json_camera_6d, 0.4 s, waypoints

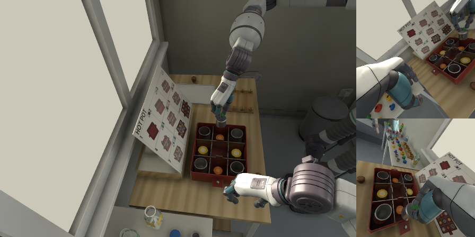R 195 -19 1016, 9 66 74, -75 54 -39, 5, tips 21 39 153, 24 74 155, 9 55 79. L 218 256 709, 9 67 74, 91 26 -34, 44, tips 21 -26 153, 30 -90 155, 6 -90 154. Base. Camera 928, -9 -66 -74
{"right": {"position": [0.195, -0.019, 1.016], "rotation": [0.658, 0.519, -0.546, -0.747, 0.541, -0.386], "gripper": 0.005, "thumb": [0.021, 0.039, 0.153], "index": [0.024, 0.074, 0.155], "middle": [0.009, 0.055, 0.079]}, "left": {"position": [0.218, 0.256, 0.709], "rotation": [0.415, -0.701, 0.580, 0.906, 0.256, -0.338], "gripper": 0.044, "thumb": [0.021, -0.026, 0.153], "index": [0.030, -0.090, 0.155], "middle": [0.006, -0.090, 0.154]}, "base": [0.000, 0.000, 0.000]}

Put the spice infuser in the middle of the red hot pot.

{"right": {"position": [0.179, 0.072, 0.938], "rotation": [0.659, 0.521, -0.543, -0.747, 0.538, -0.391], "gripper": 0.000, "thumb": [0.023, 0.053, 0.149], "index": [0.026, 0.060, 0.150], "middle": [0.009, 0.055, 0.079]}, "left": {"position": [0.218, 0.255, 0.709], "rotation": [0.415, -0.702, 0.579, 0.906, 0.258, -0.336], "gripper": 0.044, "thumb": [0.021, -0.026, 0.153], "index": [0.030, -0.090, 0.154], "middle": [0.006, -0.090, 0.154]}, "base": [0.000, 0.000, 0.000]}
